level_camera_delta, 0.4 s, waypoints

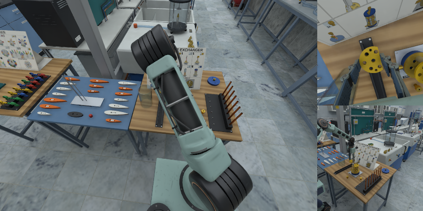R 34 619 593, 0 100 1, 99 0 -12, 58. Base. Camera 705, 0 81 59, 100 0 0

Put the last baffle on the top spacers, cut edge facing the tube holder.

R560361458499500500491 B500500500
